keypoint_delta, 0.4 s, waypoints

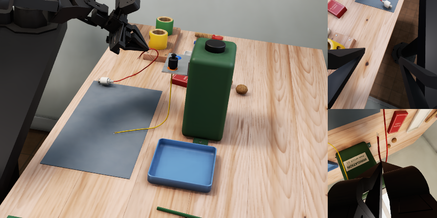R -6 564 1258, 81 55 18, -3 -27 96, 1. L -152 602 1629, 12 80 -58, -98 17 3, 66. Camera 743, 4 52 86, 100 -8 0

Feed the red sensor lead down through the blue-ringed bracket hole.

R516476469527448487529448477 L500500500500501500500500500
